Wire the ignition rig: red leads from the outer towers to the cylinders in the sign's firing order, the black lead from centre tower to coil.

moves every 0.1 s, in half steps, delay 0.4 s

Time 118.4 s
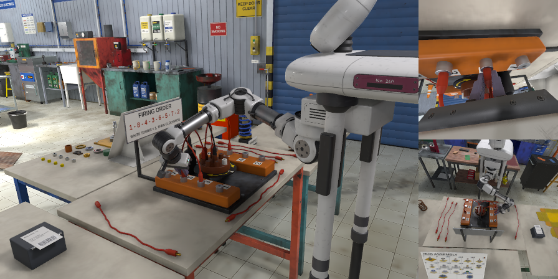C518 R470640573522577560406501534016e529569586

hold
hold
R498498501
R498500501501500502512
hold
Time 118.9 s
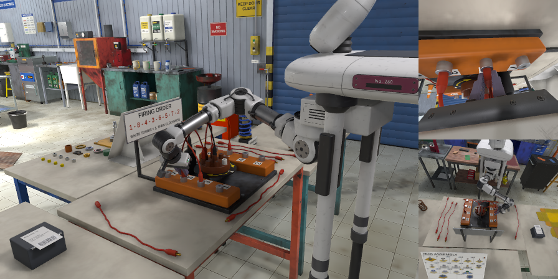C518 R470640573522578559406501533016e529569586

hold
hold
hold
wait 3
R495486482
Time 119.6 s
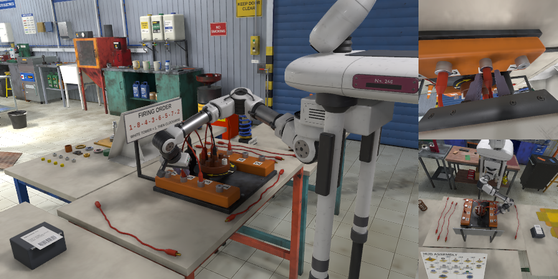C518 R469640573521578559406501533028e529569586

R488472464499498498500
R484468448489492489500
R485474439478484481500e477480473
R486486437471480481500e480474471
R490496435472480483500e481492477
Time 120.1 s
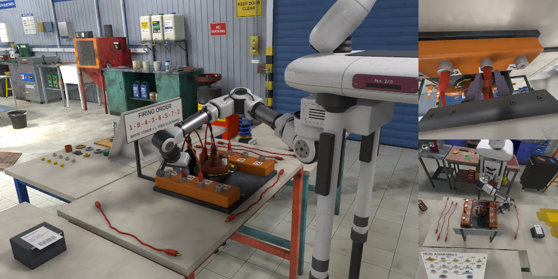C518 R468637569521578559406501533028e528568585

R492506435470480484500e480516488
R492512435468480484500e479524491
R492514435468480484500
R494512434469478486500e479514485
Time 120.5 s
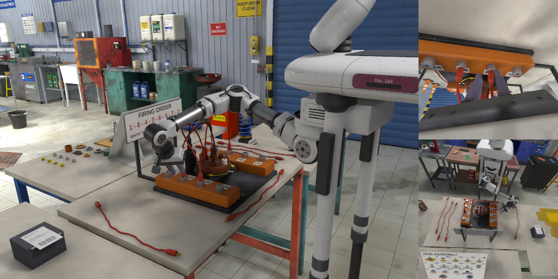C518 R465633556525584547404518519028e523565579

R494510434469478486500e479500478
R492508435471478486500e476510477
R492508435471480486500e475524480
R493508436468480484500e476518477
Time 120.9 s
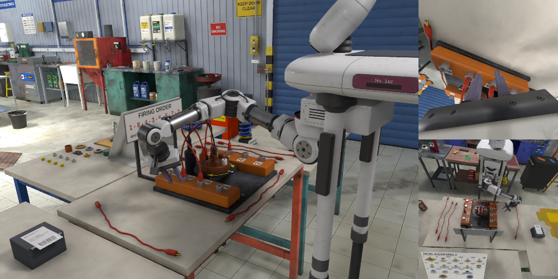C518 R464636542529590531405532498028e519570577

R494504434468478484500e477508473
R495504436469478486500e475516473
R495508436471480486500
R495510438469480486500
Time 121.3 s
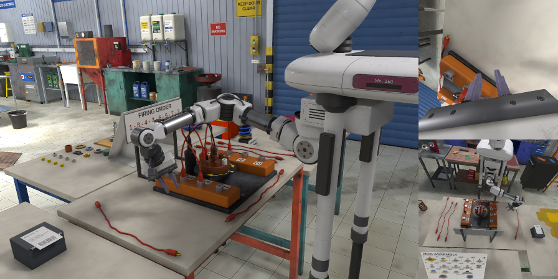C518 R462638528536592516411539476028e514573572

R495510438469478486500
R495510438469478486500
R496512435469480486500
R497512437469480486500
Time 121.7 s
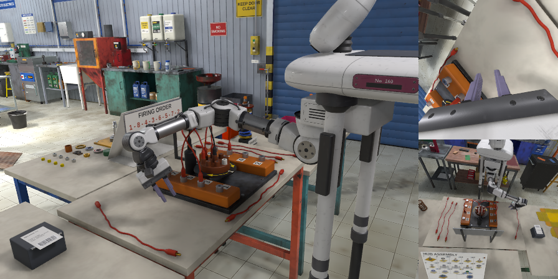C518 R461639514545589502421540453028e508578566

R496510435468480489500e475532458
R498508432468480489500
R498508434468480489500
R500510434467482487500
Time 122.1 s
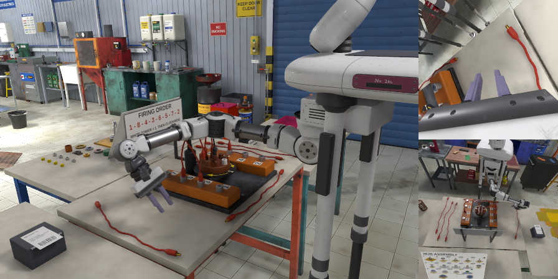C518 R460641501554583489434535433028e502588559

R502518437468482489500
R506526442469482491500
R510532453469486493500
R511534468474490495500
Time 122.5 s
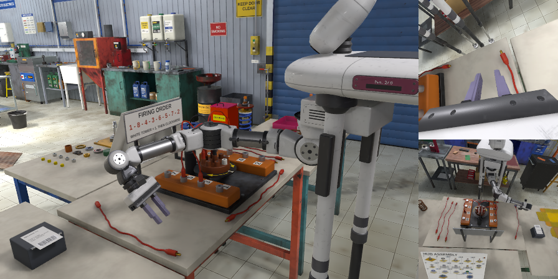C518 R460643486564574479447522418028e498596549

R510532481481494496500
R509524490487496499500
R505516496
R502510499497498499500e501500497
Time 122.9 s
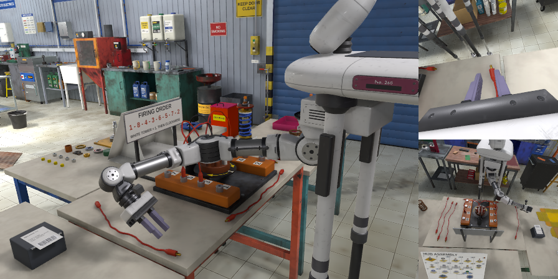C518 R462650476571564471458506410028e496605542

R502506499
R502502499498500501500
hold
hold
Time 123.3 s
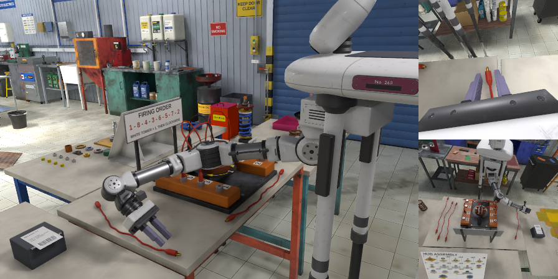C518 R463653475572562469460500408028e496609542

hold
R507514502
R514528503500502500500
R515534501
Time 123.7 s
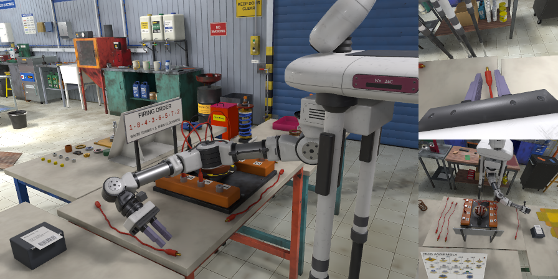C518 R463654475572562468460500408028e497608542

R512530498
R511524496
R507518497
R504514499
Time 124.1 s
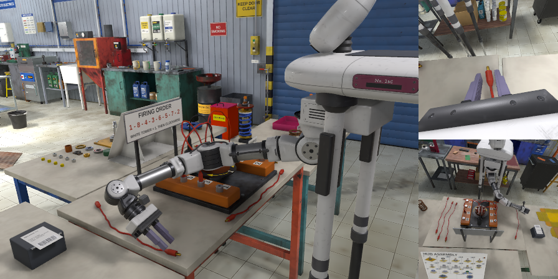C518 R465657475572562467459500409028e497610544

R502510499
R502504499
hold
R500500500500500500472
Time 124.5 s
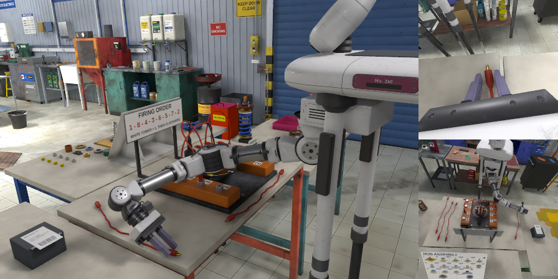C518 R467662474572562467459499409028e499614545

hold
hold
hold
hold
hold
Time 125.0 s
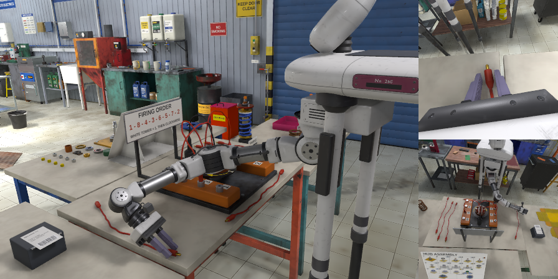C518 R467663474572562467459500409028e499614545

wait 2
R502476499503500501500
R504452505505500507500e500466522
R512432525509500518500e511444556
R523426549515500528500e523432581
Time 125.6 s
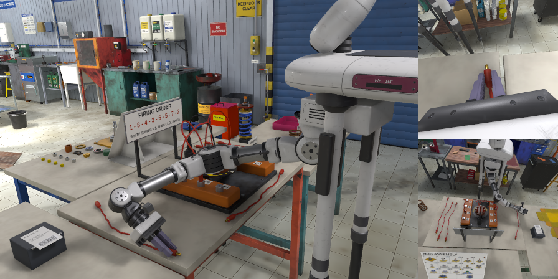C518 R467663474572562467459500409016e499614545

R534436572519500531500e540436598
R542452587519500531500e552438602
R547464595516500530500e563446602
R549472599515500528500e570448593
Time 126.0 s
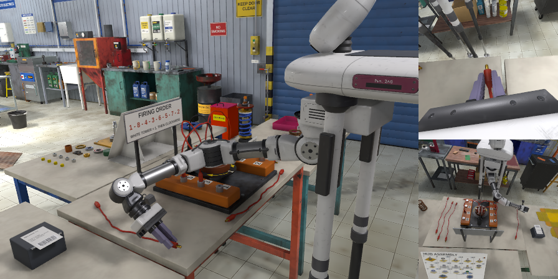C518 R469652478566569471459500409016e501604555

R547474600515500528500e579452588
R547476600517500528500
R547472600515500528500
R545474600515500528500
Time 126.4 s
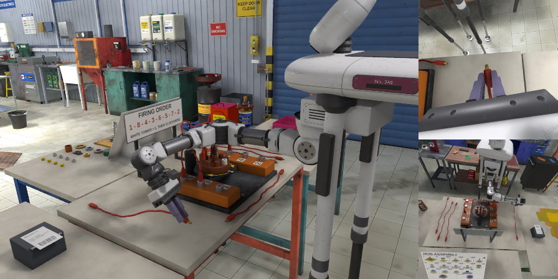C518 R478643496547586481459502409016e514592577

R543474601513500527500e608468563
R541476602513500527500e616470556
R540476605513500529500
R537478606515500528500
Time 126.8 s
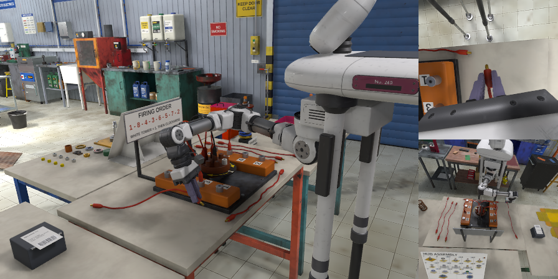C518 R488637517527596490458503409016e534584593

R533480607515502527500
R531482608513502527500e635506521
R532482610513500527500e642510512
R534482609513500527500
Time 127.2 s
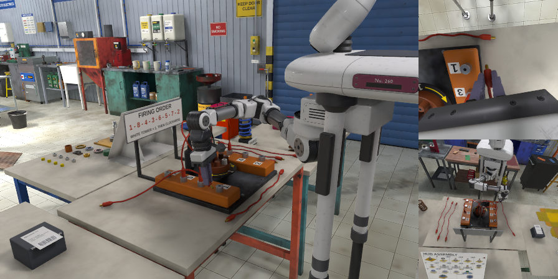C518 R497632539506600500457502410016e561580604

R533482607513502527500
R533482607512502525500
R534482609512500525500e621540470
R534482609512500525500e612540463
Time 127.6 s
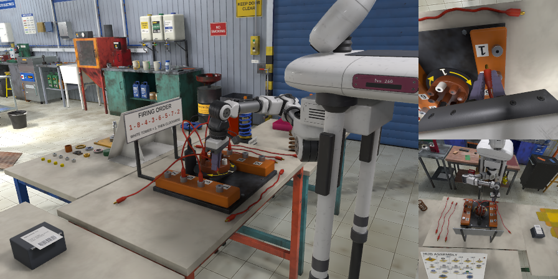C518 R503628562486599509456502410016e590583607

R528482611512502525500
R518486609512502525500
R501494596512502525500
R485498579511500524500
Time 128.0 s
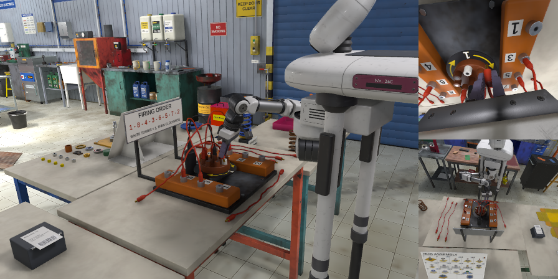C518 R511624585467593517456501410016e617592601

R478504554509500518500e503530492
R477504530504500511500
R483504513503500507500
R490502506
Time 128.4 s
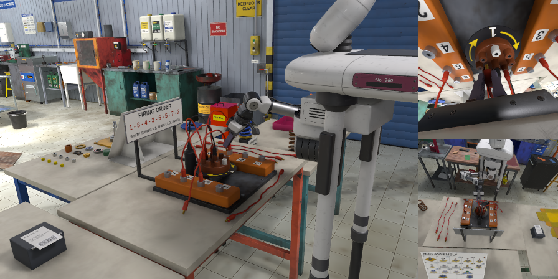C518 R513622607451584525455500411016e627604595

R494500502
hold
hold
hold
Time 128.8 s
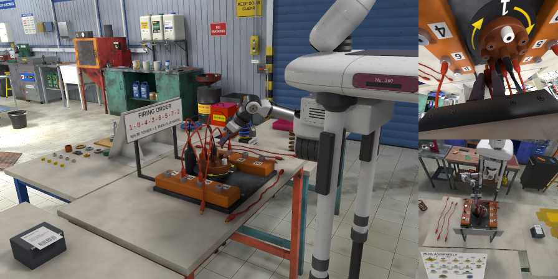C518 R509623613444579527455499411016e627607595

hold
R497510499
R497520499
R497524499
R500524500
R500520500
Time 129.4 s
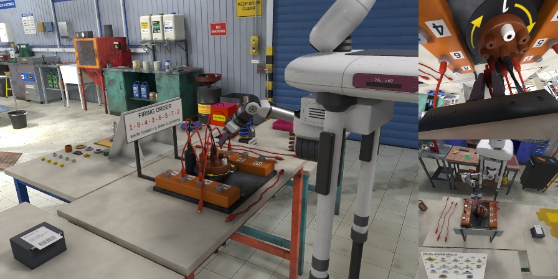C518 R508623613444578527455499411016e626607595

R500514500502502499500
R500512500
R500512500500500500500
R500508500
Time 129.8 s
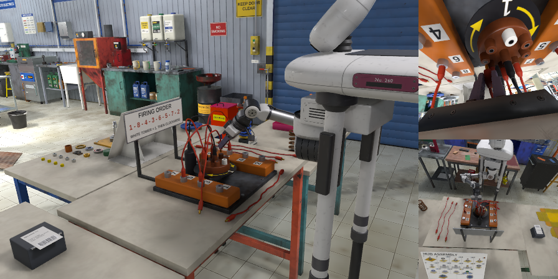C518 R508627613444578527455499411016e627609595

hold
hold
R500512500
R500520500e506502498
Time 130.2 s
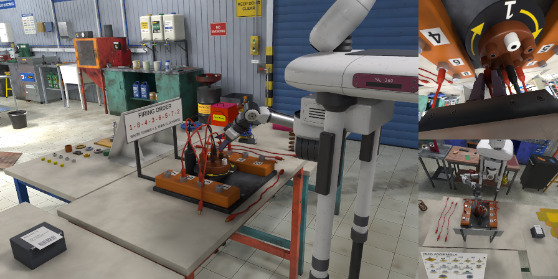C518 R508630613444578528455500411016e627611594

R498524501497500497500e498504501
R498524501496500495500e493504503
R498522501499500496500e498504501
R499516498500500500500
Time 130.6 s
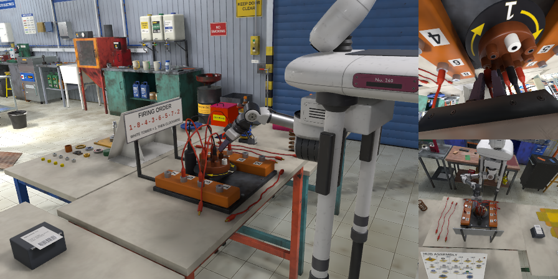C518 R508631613444578528455500411016e627612594

hold
hold
R500506500
R499500498
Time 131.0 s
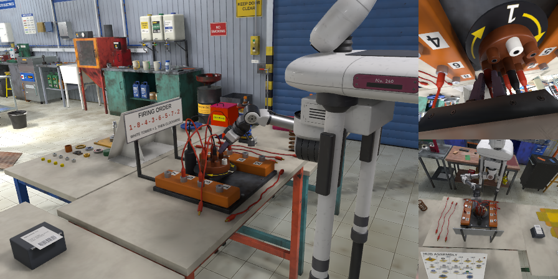C518 R508632613444578529455500411016e628612594

R499498498
hold
hold
R500500500
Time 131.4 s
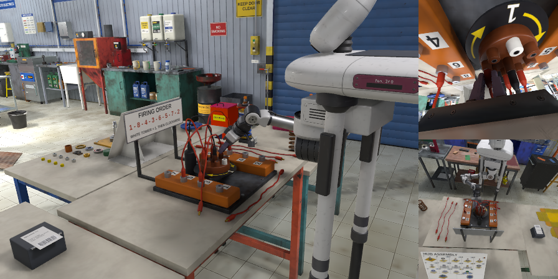C518 R508632613444578529455500411016e628612594

R500502500500500500512
hold
hold
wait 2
R500500500
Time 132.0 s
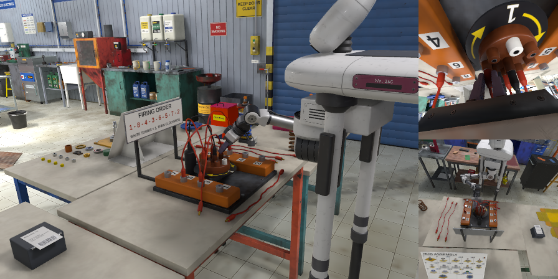C518 R508632613445578529454500411016e627612594

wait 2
R516486492
R533472481498502501500
R537464462489510498500
R531466447478520493500e502464506
